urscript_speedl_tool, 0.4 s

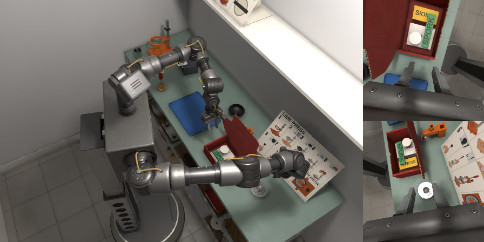R 441 1278 628, -24 87 43, 88 0 48, 39. L 171 1313 891, 11 98 -19, -87 1 -49, 41. Base. Camera 1531, 0 81 58, 100 0 0

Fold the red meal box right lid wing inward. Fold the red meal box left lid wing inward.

speedl(in_tool([0.000, -0.001, 0.075, 0.01, 0.00, -0.02]), a=5) # right
rq_move(164) # right
speedl(in_tool([-0.073, -0.178, -0.122, 0.00, 0.39, 0.00]), a=5) # left
rq_move(159) # left
set_base([0.000, 0.000, 0.000])
